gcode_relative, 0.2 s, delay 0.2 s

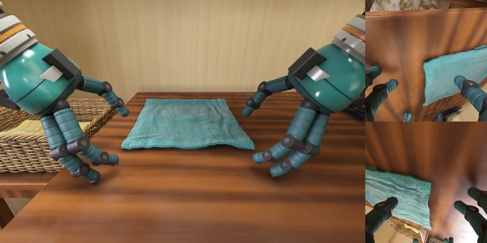R 445 -126 825, 34 44 -83, -92 -1 -38, 96, tips 0 -53 146, 12 70 143, -12 52 147. L 438 115 827, 34 -46 -82, 92 0 39, 98, tips 0 53 146, 12 -74 143, -12 -52 147. Base. Head 0 24. Camera 189 0 956, 91 0 -41, 0 -100 0

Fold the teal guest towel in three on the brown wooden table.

T1 G91 G1 X1.8 Y0.2 Z6.4 A-1.2 B2.0 C-0.6 S96.0
T1 M100 (index) 0.0 -14.8 4.3
T2 G91 G1 X2.8 Y0.2 Z6.0 A1.1 B2.3 C0.6 S89.5
T2 M100 (index) 0.0 15.2 2.5
